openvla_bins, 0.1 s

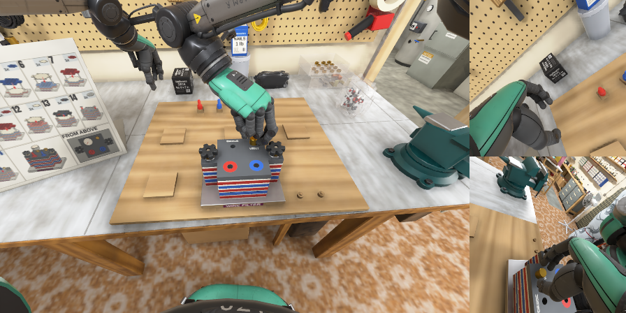R 39 -45 377, 9 71 69, 87 28 -40, 22, tips 16 28 124, 24 65 126, 6 65 125, -10 40 66, -21 39 60. L -236 -226 532, -1 67 74, 7 74 -67, 46, tips 15 -17 124, 24 -77 125, 6 -77 125, -10 -40 66, -21 -39 59. Base. Head 3 44. Camera 394, 0 -67 -75

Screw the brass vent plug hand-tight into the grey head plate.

128 128 128 127 99 97 60 128 128 128 128 128 128 128 128 128 128 128 128 128 128 128 128 128 128 128 128 128 121 128 128 128 128 128 128 128 128 128 128 128 128 128 128 128 128 128 128 128 128
